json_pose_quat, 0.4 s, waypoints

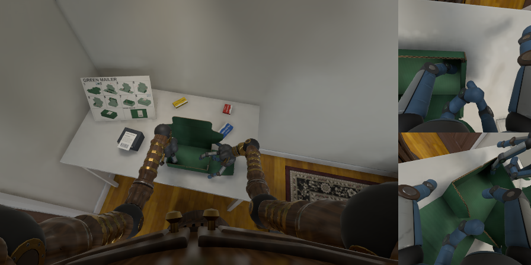R 504 -85 37, -1 76 -64, 100 1 0, 195, tips 0 -96 179, 67 0 179, 0 129 168, 26 0 114. L 553 152 53, 1 4 -100, -56 83 2, 101, tips 0 146 157, 38 0 179, 0 25 113, -22 0 179. Base. Camera 101 -4 1140, 48 -3 -88, -6 -100 0
{"right": {"position": [0.504, -0.085, 0.037], "rotation": [0.299, -0.638, -0.644, -0.298], "gripper": 0.195, "thumb": [0.000, -0.096, 0.179], "index": [0.067, 0.000, 0.179], "middle": [0.000, 0.129, 0.168], "ring": [0.026, 0.000, 0.114]}, "left": {"position": [0.553, 0.152, 0.053], "rotation": [0.009, -0.293, 0.956, 0.016], "gripper": 0.101, "thumb": [0.000, 0.146, 0.157], "index": [0.038, 0.000, 0.179], "middle": [0.000, 0.025, 0.113], "ring": [-0.022, 0.000, 0.179]}, "base": [0.000, 0.000, 0.000]}

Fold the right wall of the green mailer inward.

{"right": {"position": [0.502, -0.098, 0.047], "rotation": [0.270, -0.682, -0.608, -0.302]}, "left": {"position": [0.554, 0.152, 0.054], "thumb": [0.000, 0.146, 0.156], "index": [0.037, 0.000, 0.179], "middle": [0.000, 0.025, 0.114], "ring": [-0.022, -0.001, 0.179]}}
